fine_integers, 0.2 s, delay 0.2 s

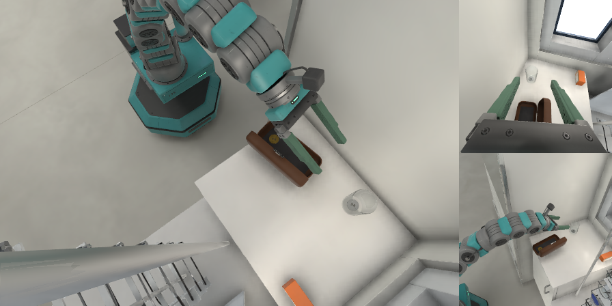R 782 62 182, 81 18 -55, 22 -98 0, 67. Camera 816 -158 663, -28 14 -95, 58 81 -5
78206,6240,18218,-26644,-2930,-14325,6668

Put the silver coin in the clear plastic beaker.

77347,5803,18714,-26721,-2862,-14274,8000
